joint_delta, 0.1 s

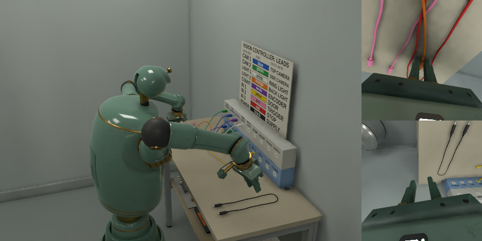R joints 32 132 -29 127 135 -47 10, 409 -429 1017, 41 10 -90, -24 97 0, 31. L joints 108 91 -114 107 97 -93 142, 389 555 814, -1 27 -96, -100 -5 0, 12. Torso joints 237. Base. Camera -136 -1414 1766, 25 88 -40, 96 -28 -3

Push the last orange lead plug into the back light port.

R500500501500500500500500 L500500500499500501499488 B500500500
